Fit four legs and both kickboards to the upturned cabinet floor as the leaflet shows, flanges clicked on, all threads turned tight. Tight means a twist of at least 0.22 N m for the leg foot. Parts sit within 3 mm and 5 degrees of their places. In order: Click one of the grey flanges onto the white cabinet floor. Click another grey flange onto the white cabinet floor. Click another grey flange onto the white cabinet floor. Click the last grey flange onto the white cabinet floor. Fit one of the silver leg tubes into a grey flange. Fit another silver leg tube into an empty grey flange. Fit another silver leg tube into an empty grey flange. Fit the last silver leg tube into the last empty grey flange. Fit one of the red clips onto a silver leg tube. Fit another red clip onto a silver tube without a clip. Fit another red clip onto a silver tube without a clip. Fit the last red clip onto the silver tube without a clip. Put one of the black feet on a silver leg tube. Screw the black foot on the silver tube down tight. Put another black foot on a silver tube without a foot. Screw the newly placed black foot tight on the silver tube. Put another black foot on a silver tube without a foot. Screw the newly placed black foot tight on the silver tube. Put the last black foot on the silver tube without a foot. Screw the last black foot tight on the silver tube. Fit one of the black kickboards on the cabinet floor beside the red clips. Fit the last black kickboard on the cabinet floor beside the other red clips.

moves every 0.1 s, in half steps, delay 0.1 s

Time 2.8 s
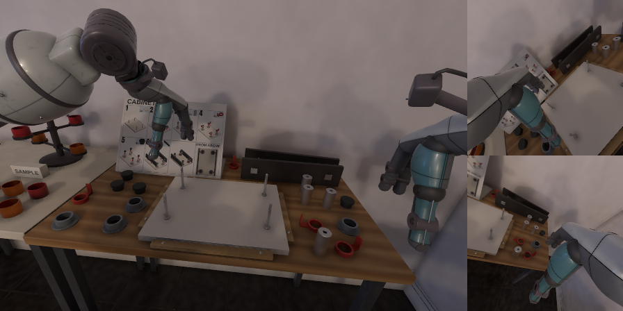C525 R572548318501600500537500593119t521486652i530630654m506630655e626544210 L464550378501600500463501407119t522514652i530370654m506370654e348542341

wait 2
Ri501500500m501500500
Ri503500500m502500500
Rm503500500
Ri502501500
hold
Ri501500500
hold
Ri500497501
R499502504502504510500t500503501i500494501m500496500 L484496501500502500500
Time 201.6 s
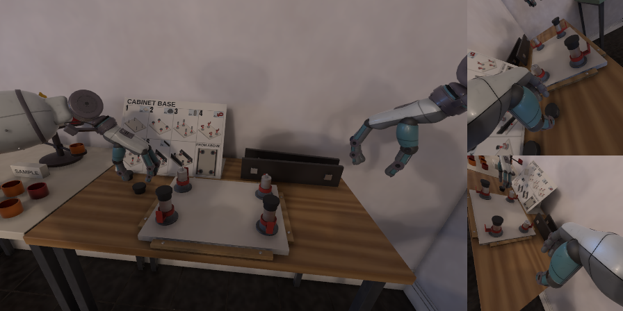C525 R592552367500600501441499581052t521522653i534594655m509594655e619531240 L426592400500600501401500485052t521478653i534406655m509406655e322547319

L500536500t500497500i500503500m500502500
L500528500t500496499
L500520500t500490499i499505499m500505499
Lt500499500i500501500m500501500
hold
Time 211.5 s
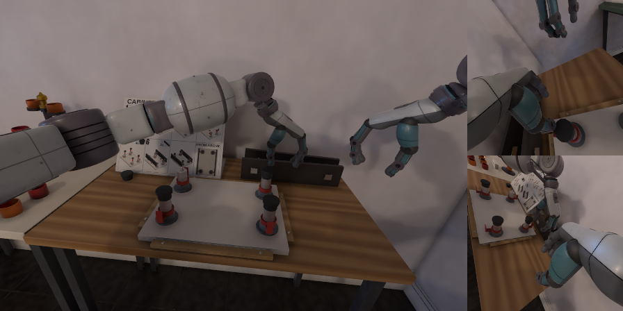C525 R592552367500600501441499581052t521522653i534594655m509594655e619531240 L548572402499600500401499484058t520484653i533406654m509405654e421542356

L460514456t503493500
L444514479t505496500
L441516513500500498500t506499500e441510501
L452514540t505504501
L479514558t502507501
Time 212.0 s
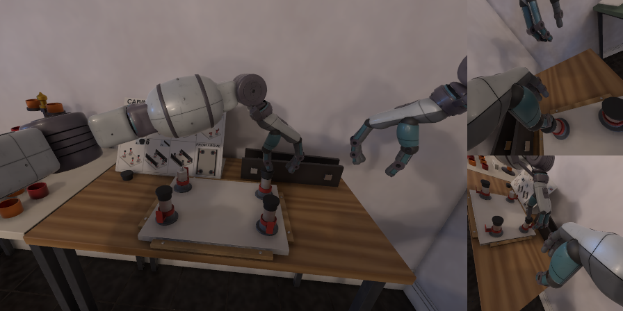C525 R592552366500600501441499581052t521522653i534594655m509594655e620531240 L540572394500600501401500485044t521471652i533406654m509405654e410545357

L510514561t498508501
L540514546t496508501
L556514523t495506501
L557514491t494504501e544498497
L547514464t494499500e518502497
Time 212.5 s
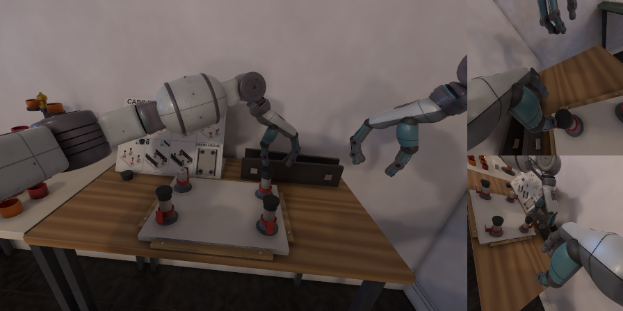C525 R592552366500600501441499581052t521522653i534594655m509594655e619531240 L543572405499600500401499485056t525483654i533406654m509405654e418543357

L520514446t497495500
L490514441t502493500
L460514456t505495500
L442514479t506498500
L439514512t506500501
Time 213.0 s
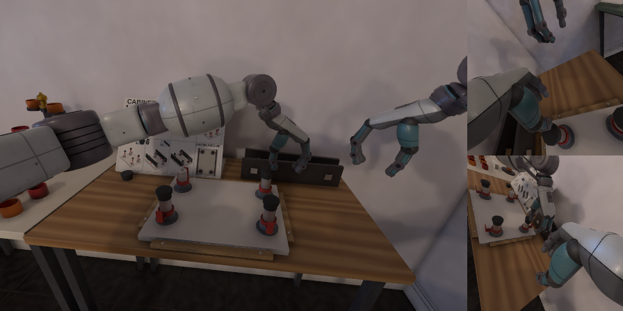C525 R592552366500600501441499581052t521522653i534594655m509594655e620531240 L546572394499600502401499485050t516477653i533406654m509405654e416544357

L452514540t506503501e462508500
L481514558t504506501e498502500
L510516561t500508501e528500499
L540514546t497508501e552498498
L556514523t495505500e558498497
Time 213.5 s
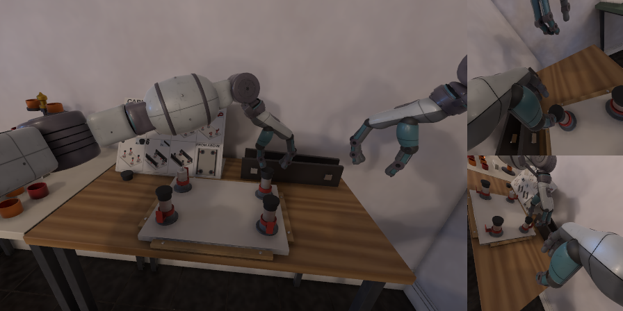C525 R591552366500600501441499581052t521522653i534594655m509594655e620531240 L538572402500600500401500485050t527477653i533406654m509405654e411544357

L557514491t494502500e544502497
L545514464t494497500e518508497
L520514446t497494500e488514500
L492514440t501493500e458518501
L460514456t505495500e436520502
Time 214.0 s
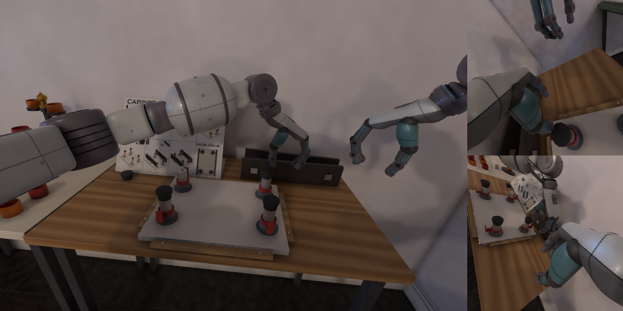C525 R592552367500600501441499581052t521522653i534594655m509594655e619531240 L548573400499600501401499485056t516482653i533406654m509405654e421543356

L442514477t506498500e427520502
L439514512t506501501e437516500
L452514540t505504501
L481514558t503506501
L510514559t500507501
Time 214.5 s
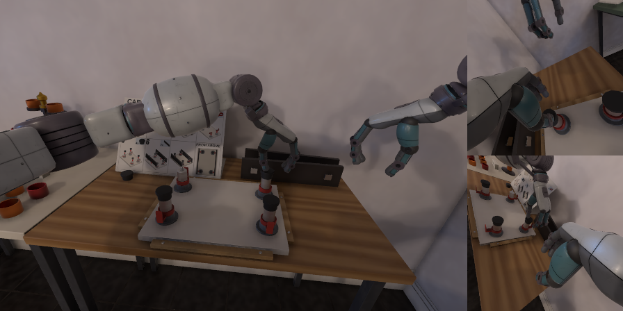C525 R592552366500600501441499581052t521522653i534594655m509594655e620531240 L537573397500600501401500485046t524473653i533406654m509405654e408544357

L540514546t497507501
L556514523t495505501
L559514490t494502500e544500497
L547514464t495497500e518506497
L520514446t498494500e484510501
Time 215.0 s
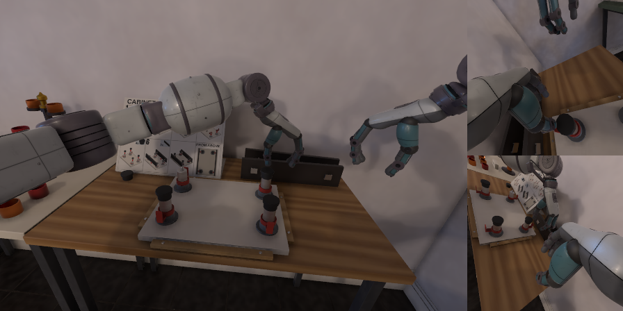C525 R592552367500600501441499581052t521522653i534594655m509594655e619531240 L546573404499600500401499485059t522485654i533406654m509405654e420543356

L490514441t502493500e456516501
L458514456t504495500e434518503
L442516479t506498500e427520502
L441516512e439518500
L454514540t505504501e461512498
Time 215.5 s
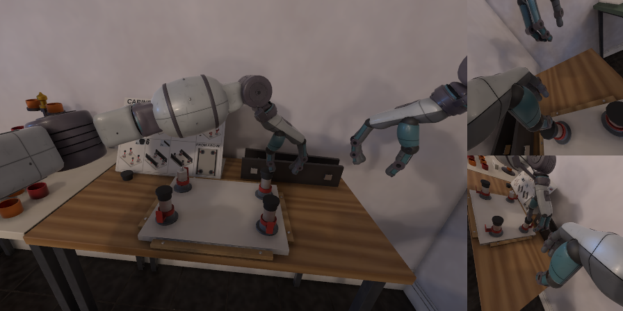C525 R592552366500600501441499581052t521522653i534594655m509594655e620531240 L542573394499600502401499485047t519473652i533406654m509405654e412544357

L481514558t503507501
L510514561t499507501
L540514546t496507501
L556514523t495505501
L557514491t494502500
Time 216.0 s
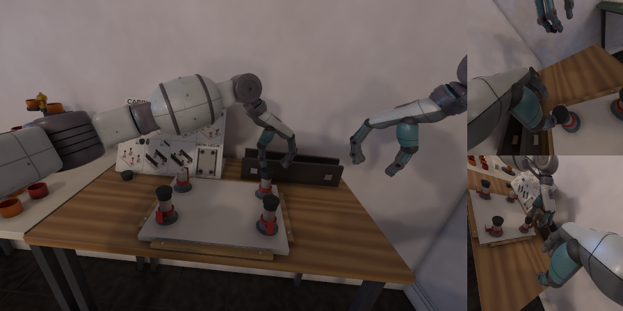C525 R592552366500600501441499581052t521522653i534594655m509594655e620531240 L540573404499600500401499484053t526480653i533406654m509405654e415544357

L545514464t495497500e516504497
L518514447t497494500e484510501
L490514441t502493500e456514503
L462514453t507494500
L444514477t509496500
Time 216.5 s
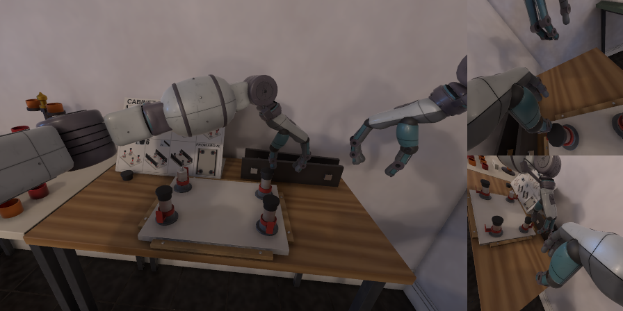C525 R592552367500600501441499581052t521522653i534594655m509594655e620531240 L547573397499600501401499485054t513480653i533406654m509405654e418543357

L441514510t510500501
L453514536t508505501
L488514549t504508502
L516514546t499510502
L523514531t495509501
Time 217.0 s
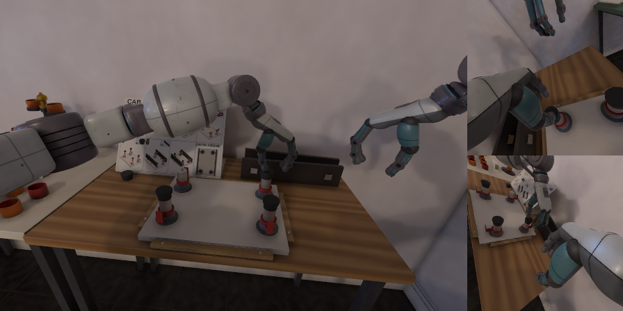C525 R592552366500600501441499581052t521522653i534594655m509594655e620532240 L537573399500600501401500485046t529472652i533406654m509405654e409545357

Lt492505500
Lt491501500
Lt490499500
Lt490498500
L499506506t490498500e492498499
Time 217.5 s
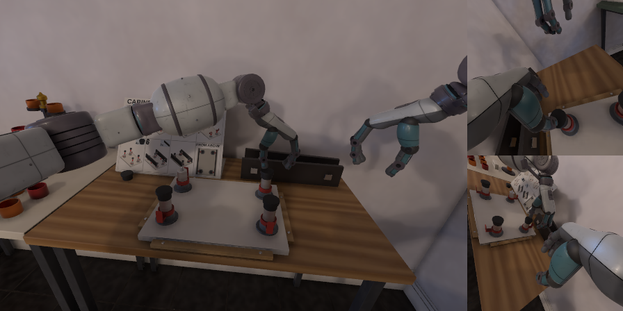C525 R592552366500600501441499581052t521522653i534594655m509594655e620531240 L540573402499600500401499484056t527482654i533406654m509405654e414544357

L499490506t490497499
L490484500501492496500t492497499
L477488483500472498500t501498499
L465496473500456498500t504499500
L461500470502450500500t505500500
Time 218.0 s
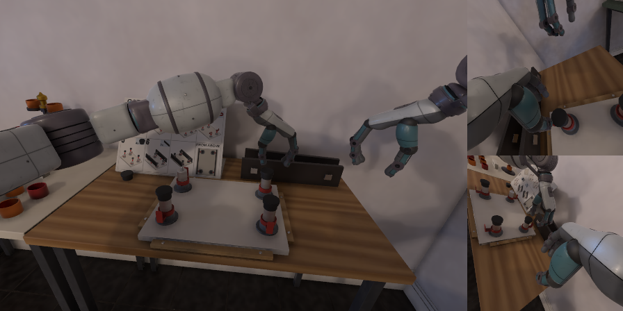C525 R592552367500600501441499581052t521522653i534594655m509594655e619531240 L538571402500600500403500476052t516478653i533406654m509405654e410543357

L468510477502460500500e453492499
L486524488500480500500e478500500
L497532496
L500528502
L500518502t500497500i500502500m500503500
